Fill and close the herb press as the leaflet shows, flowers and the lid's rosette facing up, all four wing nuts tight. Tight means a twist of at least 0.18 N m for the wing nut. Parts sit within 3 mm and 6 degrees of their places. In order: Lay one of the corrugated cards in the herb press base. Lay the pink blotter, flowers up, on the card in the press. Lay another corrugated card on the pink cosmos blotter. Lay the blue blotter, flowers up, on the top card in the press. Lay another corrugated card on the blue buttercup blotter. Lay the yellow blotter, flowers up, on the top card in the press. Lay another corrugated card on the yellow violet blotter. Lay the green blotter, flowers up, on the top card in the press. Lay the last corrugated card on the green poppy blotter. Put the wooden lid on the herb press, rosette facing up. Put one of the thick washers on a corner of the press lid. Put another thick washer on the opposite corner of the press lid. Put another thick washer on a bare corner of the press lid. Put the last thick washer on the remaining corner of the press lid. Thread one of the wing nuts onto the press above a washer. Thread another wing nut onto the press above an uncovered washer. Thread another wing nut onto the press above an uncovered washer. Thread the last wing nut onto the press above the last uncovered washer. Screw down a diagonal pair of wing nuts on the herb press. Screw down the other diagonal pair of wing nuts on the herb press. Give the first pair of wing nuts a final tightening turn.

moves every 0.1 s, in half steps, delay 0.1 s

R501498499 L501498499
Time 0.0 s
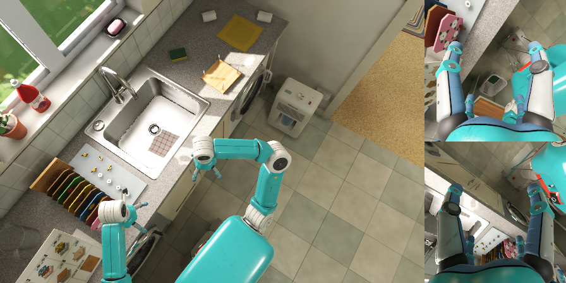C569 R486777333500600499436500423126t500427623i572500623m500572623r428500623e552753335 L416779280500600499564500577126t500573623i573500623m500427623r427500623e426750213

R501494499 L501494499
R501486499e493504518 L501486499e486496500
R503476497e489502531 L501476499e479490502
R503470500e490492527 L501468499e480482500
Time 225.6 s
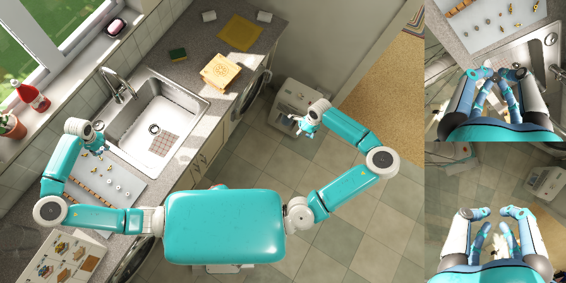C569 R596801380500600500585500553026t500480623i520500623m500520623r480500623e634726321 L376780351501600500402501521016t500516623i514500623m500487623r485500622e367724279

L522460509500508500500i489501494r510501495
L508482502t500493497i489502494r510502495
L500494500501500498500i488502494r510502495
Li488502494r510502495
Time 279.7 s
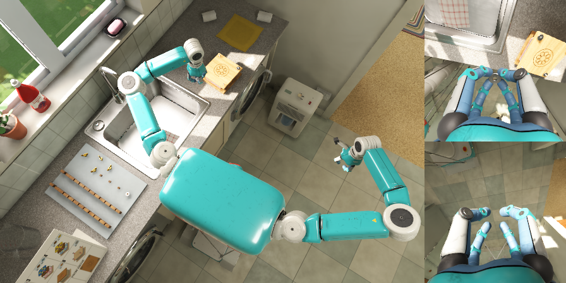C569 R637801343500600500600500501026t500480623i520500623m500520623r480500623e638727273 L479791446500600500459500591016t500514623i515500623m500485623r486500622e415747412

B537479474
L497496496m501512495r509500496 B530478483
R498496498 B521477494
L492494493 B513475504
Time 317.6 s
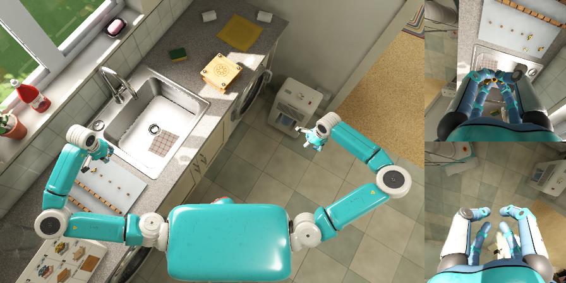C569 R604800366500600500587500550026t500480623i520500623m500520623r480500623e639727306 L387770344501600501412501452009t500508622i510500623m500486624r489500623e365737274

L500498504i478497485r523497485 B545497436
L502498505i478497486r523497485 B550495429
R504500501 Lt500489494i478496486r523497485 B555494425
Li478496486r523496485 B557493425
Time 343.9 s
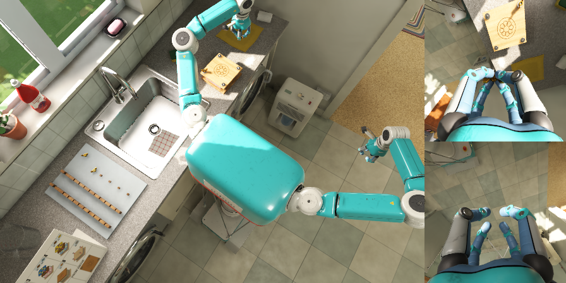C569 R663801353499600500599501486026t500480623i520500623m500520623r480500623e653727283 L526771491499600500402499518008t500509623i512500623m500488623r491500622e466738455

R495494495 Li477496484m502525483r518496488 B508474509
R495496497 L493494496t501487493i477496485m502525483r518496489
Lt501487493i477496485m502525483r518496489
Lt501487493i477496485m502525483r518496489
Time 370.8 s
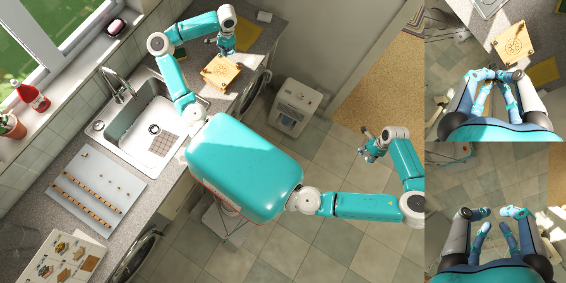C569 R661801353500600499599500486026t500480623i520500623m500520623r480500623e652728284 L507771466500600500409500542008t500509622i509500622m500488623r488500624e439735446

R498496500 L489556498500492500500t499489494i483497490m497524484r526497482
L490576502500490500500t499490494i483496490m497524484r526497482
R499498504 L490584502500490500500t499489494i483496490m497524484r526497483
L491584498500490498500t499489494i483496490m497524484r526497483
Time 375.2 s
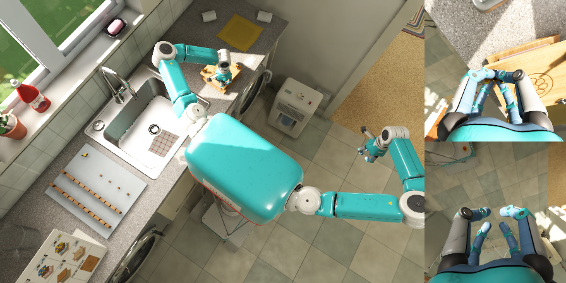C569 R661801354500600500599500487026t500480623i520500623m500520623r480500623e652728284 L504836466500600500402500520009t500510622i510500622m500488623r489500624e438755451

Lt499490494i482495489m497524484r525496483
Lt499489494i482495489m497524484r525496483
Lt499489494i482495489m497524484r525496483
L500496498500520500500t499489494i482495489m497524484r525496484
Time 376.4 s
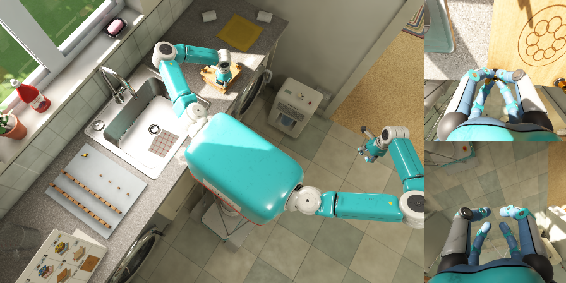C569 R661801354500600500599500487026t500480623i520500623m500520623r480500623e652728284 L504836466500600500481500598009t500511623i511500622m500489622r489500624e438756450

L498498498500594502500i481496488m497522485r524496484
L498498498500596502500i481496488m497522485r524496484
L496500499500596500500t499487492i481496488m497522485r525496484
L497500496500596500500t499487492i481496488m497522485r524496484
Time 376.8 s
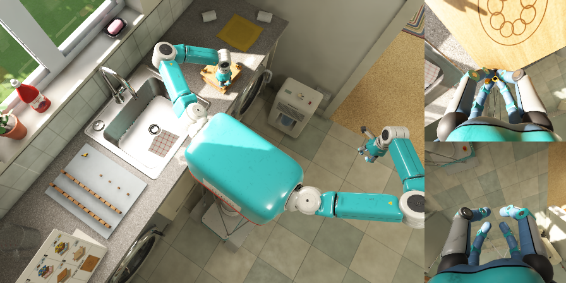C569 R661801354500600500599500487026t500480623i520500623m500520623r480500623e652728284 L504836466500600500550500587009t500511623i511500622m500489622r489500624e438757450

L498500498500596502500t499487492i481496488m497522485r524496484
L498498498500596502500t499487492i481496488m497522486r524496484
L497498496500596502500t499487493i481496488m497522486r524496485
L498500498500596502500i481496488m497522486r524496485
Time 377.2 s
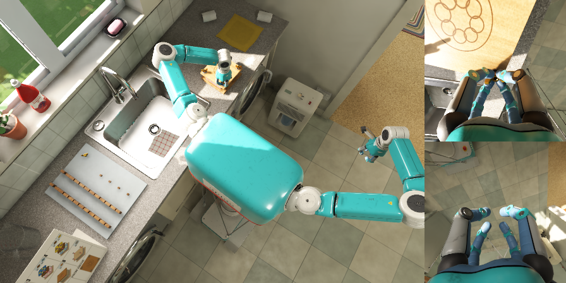C569 R661801354500600500599500487026t500480623i520500623m500520623r480500623e652728284 L504836466500600500595500533009t500511622i511500622m500489622r489500624e438757450

L498498498500596500500i481496488m498522486r524496485
L495498497500594500500t499487492i480496487m498522486r524496485
L495500497502594502500t499486492i480496488m498522486r524496485
L498500498502596502500t499486492i480496487m498522486r524496485
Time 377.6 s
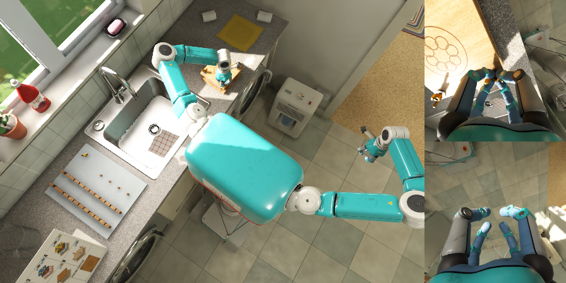C569 R661801354500600500599500487026t500480623i520500623m500520623r480500623e652728284 L504836466500600500593500463009t500511622i511500622m500489622r489500624e438757450

L498500498500596502500t499486492i480496487m498522486r523496485
L496500499500594502500i480496487m498522486r523496485
L496498499500594502500i480497487m498522486r523496485
L496498499500596502500t499486492i480497487m498522486r523497485
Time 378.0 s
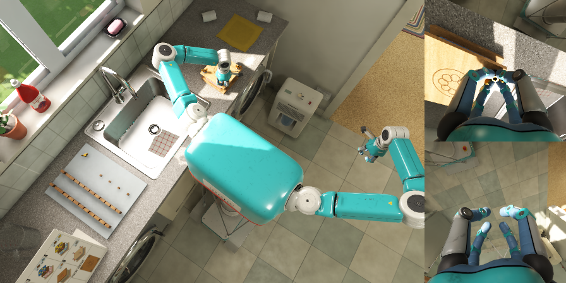C569 R661801354500600500599500487026t500480623i520500623m500520623r480500623e652728284 L504837466500600500546500411009t500511622i511500622m500489622r489500624e438758450

L496500499500598500500t499486492i480497487m498522486r523497485
L496500499500596500500i480497487m498522486r523497486
L498498498500594502500i479497487m498522486r523497486
L498500498500594502500i479497487m498522486r523497486
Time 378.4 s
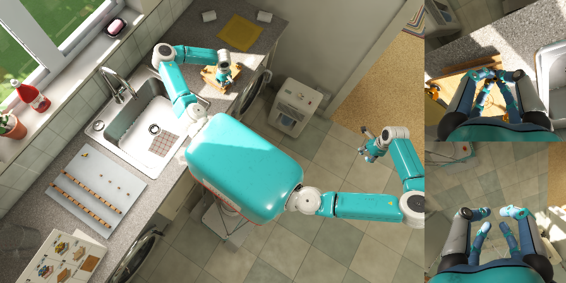C569 R661801354500600500599500487026t500480623i520500623m500520623r480500623e652728284 L504837466500600500476500403008t500510622i511500622m500489623r489500624e437758450

L498500498500596500500i479497487m498522486r523497486
L498498498500596500500i479497487m498522486r523497486
L498500498500596502500i479497487m498522486r523497486
L498500498502580502500i479497486m498522486r523497486
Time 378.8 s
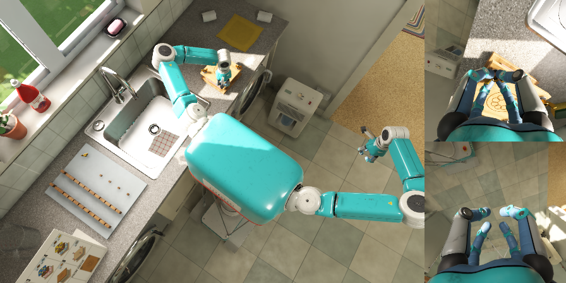C569 R661801354500600500599500487026t500480623i520500623m500520623r480500623e652728284 L504837466500600500418500443008t500510622i511500622m500489623r489500624e437758450

L498498498500544500500i479497486m498522486r523497486
Li479497486m498522486r523497486
Li479497486m498522486r523497486
Li479497486m498522486r523497486
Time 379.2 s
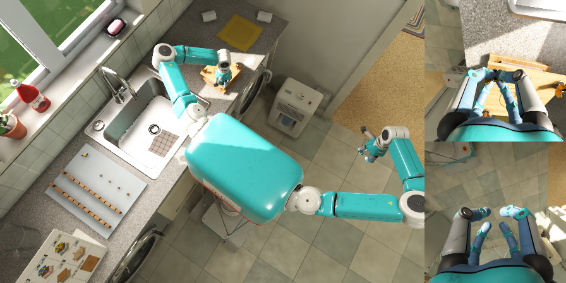C569 R661801354500600500599500487026t500480623i520500623m500520623r480500623e652728284 L504837466500600500405500468008t500510622i511500622m500489623r489500624e437759450

L498498498500500500500t500492495i487498492m499514492r514498492
Lt500499499i498500499m500503499r503500499
L498488498t500501500i501500500m500499500r499500500
L498468498t500503500i502500500m500498500r498500500
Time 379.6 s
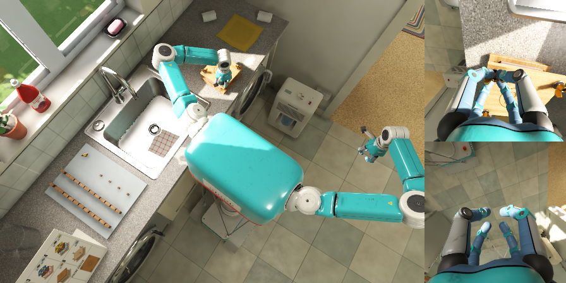C569 R661801354500600500599500487026t500480623i520500623m500520623r480500623e652728284 L504836466500600500405500468011t500511622i512500623m500487623r488500624e437759450

L498438498502494500500t500504500i503500500m500498499r497500499
L497404495502482500500t500506500i506500500m500495499r492500499
L494392493500460500500m500495500
L491408494498428498500i505500501r495500500
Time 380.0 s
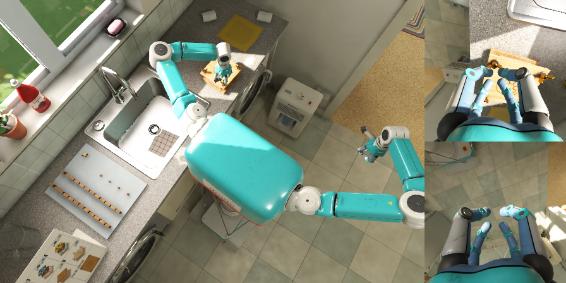C569 R661801354500600500599500487026t500480623i520500623m500520623r480500623e652728284 L504824466500600500407500462017t500515622i514500623m500485623r485500624e435753449

L486430493500402498500t500502501r498500500
L484440491500392500500
L484442491500390498500i501500500
L484446491500390498500e484474483
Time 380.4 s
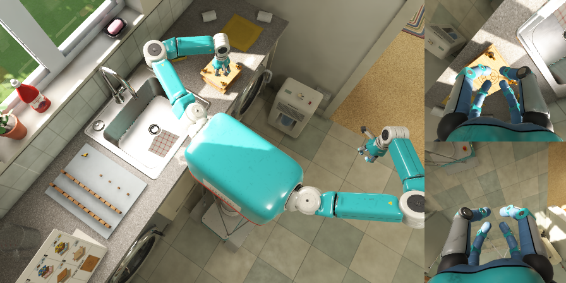C569 R661801354500600500599500487026t500480623i520500623m500520623r480500623e652728284 L501806464500600500459500409024t500519623i519500623m500481623r481500623e431747445

L484446491500388498500e489474484
L486446491500390498500e489480486
L484446491500390498500e491482486
L484446491498390498500
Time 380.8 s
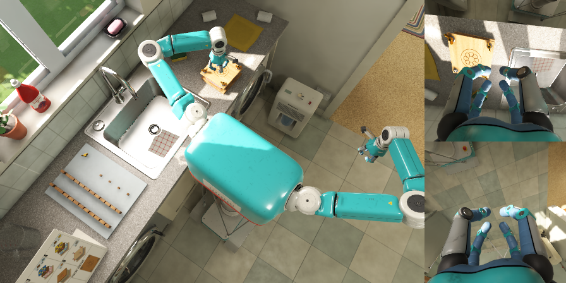C569 R661801354500600500599500487026t500480623i520500623m500520623r480500623e652728284 L498795462500600501539500408025t500519623i519500623m500481623r481500623e428742442

L484444491498390498500
L484444491500390500500
L484446491500390500500
L484446491500388498500
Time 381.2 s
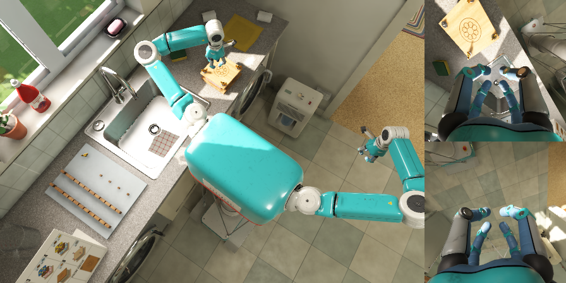C569 R661801354500600500599500487026t500480623i520500623m500520623r480500623e652728284 L494783461500600500594500467025t500519623i519500623m500481623r481500623e426739439

L484448491500392498500
L484448493500394500500
L488454492500406500500
L491464494500428498500
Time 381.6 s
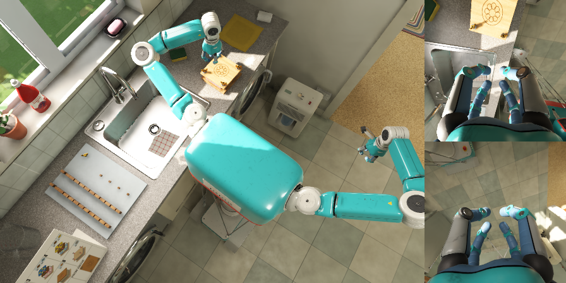C569 R661801354500600500599500487026t500480623i520500623m500520623r480500623e652728284 L491772459500600501590500544025t500519623i519500623m500481623r481500623e425736436

L493476495500454498500
L496488499500478500500
hold
hold
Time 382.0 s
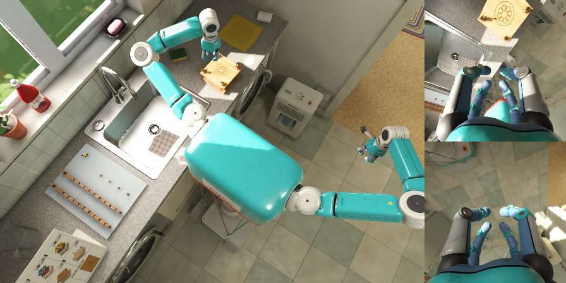C569 R661801354500600500599500487026t500480623i520500623m500520623r480500623e652728284 L490768459500600501573500569025t500519623i519500623m500481623r481500623e424736436

hold
L500498498 B498500501
B492500506
B482500514
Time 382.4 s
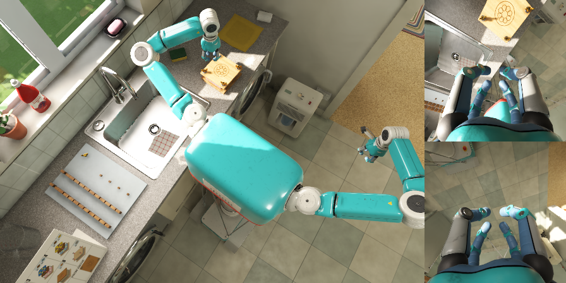C569 R661801354500600500599500487026t500480623i520500623m500520623r480500623e652728284 L490768459500600500573500568025t500519623i519500623m500481623r481500623e424736436

B472500524
R493494493 B462500531
L493496493 B453500539
B445500547
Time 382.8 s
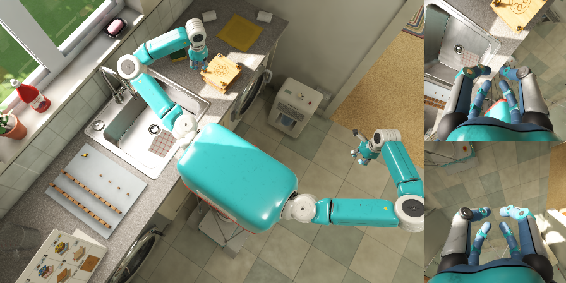C569 R652801350500600500600500493026t500480623i520500623m500520623r480500623e648728281 L474768444500600500569500573025t500519623i519500623m500481623r481500623e412736421

R498496498 B440501553
B436501559
B433500566
L498496496 B434501569
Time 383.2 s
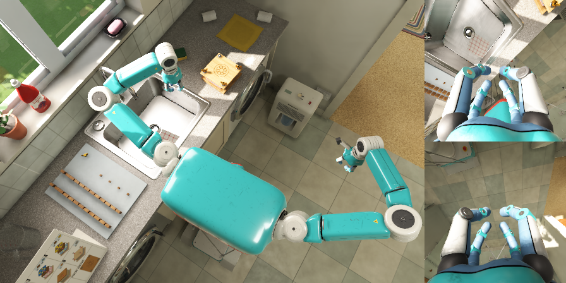C569 R634801342500600500600500505026t500480623i520500623m500520623r480500623e639728274 L448768415500600501560500580025t500519623i519500623m500481623r481500623e390736386

L500498500 B435500571
B439500571
B445501566
B452501561
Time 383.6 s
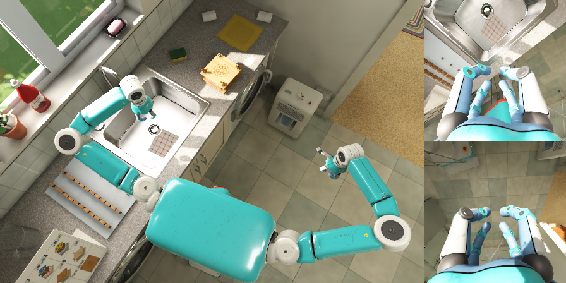C569 R616801334500600500598500518026t500480623i520500623m500520623r480500623e630728267 L421768381500600501549499587025t500519623i519500623m500481623r481500623e368736344

B460501556
B469501547
B480502537
L503498505
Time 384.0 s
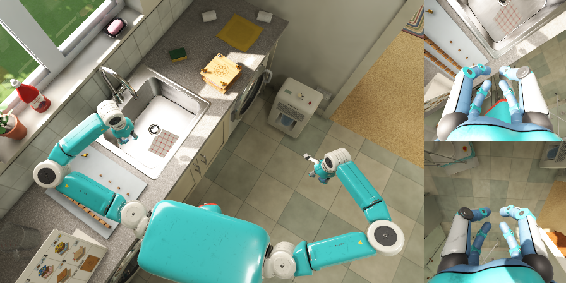C569 R606801330500600500596500526026t500480623i520500623m500520623r480500623e625728264 L408768361500600501541499591025t500519623i519500623m500481623r481500623e356736315

R501500504
R501500502 L503500507
L504498499
hold
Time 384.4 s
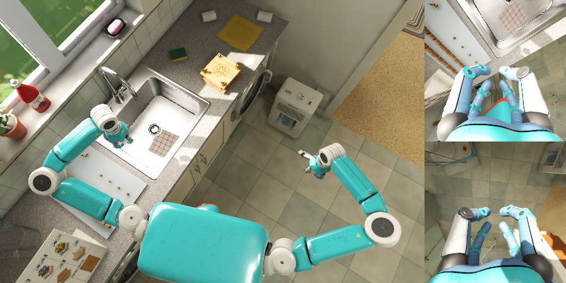C569 R602801335500600499595500531026t500480623i520500623m500520623r480500623e624728268 L403768357500600500537500593025t500519623i519500623m500481623r481500623e353736307

hold
hold
hold
hold
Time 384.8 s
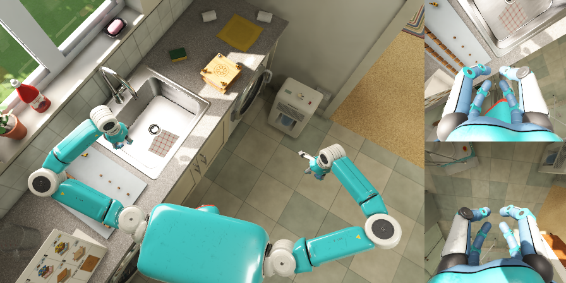C569 R602801334500600500595500531026t500480623i520500623m500520623r480500623e624728268 L403768356500600500537500593025t500519623i519500623m500481623r481500623e353736307

hold
L481510503500482500500 B500500500
L459526515500458500500
L434544525500432498500
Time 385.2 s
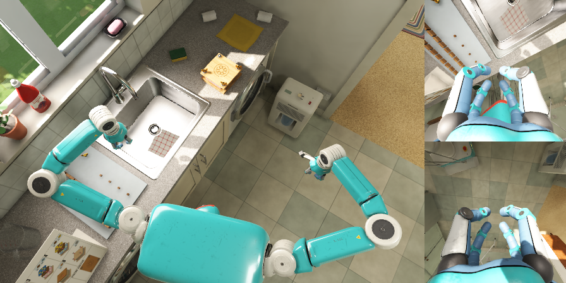C569 R602801334500600500595500531026t500480623i520500623m500520623r480500623e624728268 L400770357500600500528500596025t500519623i519500623m500481623r481500623e352736306

L414558530500412498500
L401566533500400500500
L398568537500396500500
L398570537500394498500
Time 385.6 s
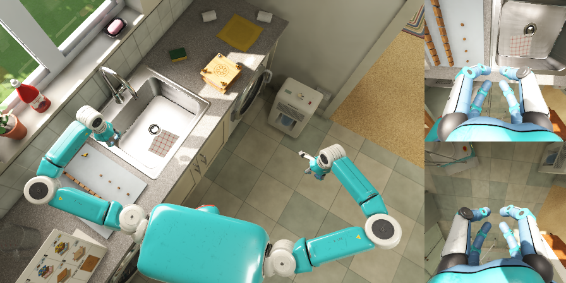C569 R602801334500600500595500531026t500480623i520500623m500520623r480500623e624728268 L381784364500600500461500592025t500519623i519500623m500481623r481500623e349738299

L397570534502394499500
L397574526502390500500
L401578519500390500500
L403584509500390500500
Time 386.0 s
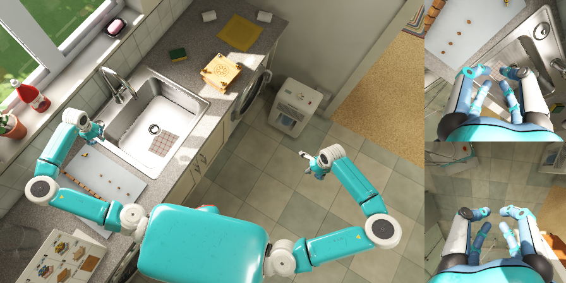C569 R602801334500600500595500531026t500480623i520500623m500520623r480500623e624728268 L359800370500600500406500535025t500519623i519500623m500481623r481500623e348740298

L408588498500390500500
L411590486500390500500
L413592476500392498500
L418590474502396499500
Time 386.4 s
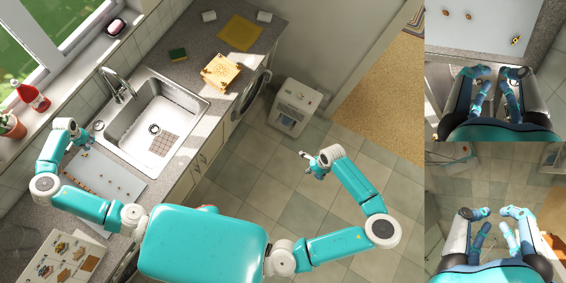C569 R602801334500600500595500531026t500480623i520500623m500520623r480500623e624728268 L339820369500600500411500454025t500519623i519500623m500481623r481500623e348744300

L424584473500404500500
L442566477500424500500e502522519
L460546486500448500500
L481520493502474500500
